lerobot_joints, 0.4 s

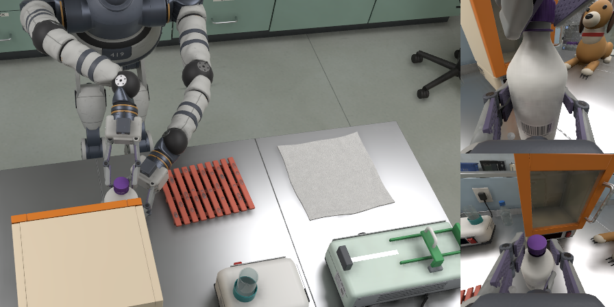R joints 144 2 61 50 -107 -58 70, 720 -88 212, 88 -19 -43, -21 -98 0, 48. L joints 107 0 108 33 -68 -22 -40, 732 -90 99, 68 -71 -20, -72 -69 0, 79. Torso joints 379. Camera 1680 -242 1512, -59 25 -77, 25 96 12
{"right_j1.pos": 143.6, "right_j2.pos": 1.5, "right_j3.pos": 60.8, "right_j4.pos": 49.8, "right_j5.pos": -106.8, "right_j6.pos": -57.6, "right_j7.pos": 69.8, "right_grip.pos": 40, "left_j1.pos": 107.3, "left_j2.pos": -0.4, "left_j3.pos": 107.6, "left_j4.pos": 33.2, "left_j5.pos": -68.0, "left_j6.pos": -22.0, "left_j7.pos": -40.1, "left_grip.pos": 66, "t1.pos": 379.1}

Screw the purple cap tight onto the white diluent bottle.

{"right_j1.pos": 140.9, "right_j2.pos": 20.6, "right_j3.pos": 71.2, "right_j4.pos": 61.8, "right_j5.pos": -95.2, "right_j6.pos": -37.9, "right_j7.pos": 36.5, "right_grip.pos": 40, "left_j1.pos": 107.9, "left_j2.pos": -0.4, "left_j3.pos": 107.0, "left_j4.pos": 33.1, "left_j5.pos": -68.3, "left_j6.pos": -22.4, "left_j7.pos": -39.2, "left_grip.pos": 58, "t1.pos": 378.2}
